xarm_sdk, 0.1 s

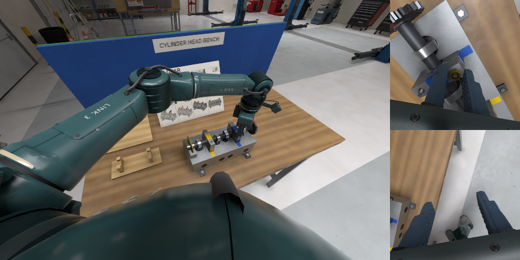R 376 -418 389, 28 -15 -95, -51 -86 -1, 58. L 488 -108 159, 0 -1 -100, -97 23 0, 21. Base. Head 10 49. Camera 106 14 567, 65 12 -75, 18 -98 0
right.set_servo_cartesian([376.3, -417.7, 389.1, -179.3, -18.5, -30.8])
right.set_gripper_position(452)
left.set_servo_cartesian([487.8, -108.5, 158.8, -179.9, -0.4, -103.4])
left.set_gripper_position(162)
base.move(0.0, 0.0, 0.0)
head.move(10.1, 48.6)

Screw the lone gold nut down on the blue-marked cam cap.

left.set_servo_cartesian([487.8, -108.6, 158.9, -180.1, -0.5, -73.1])
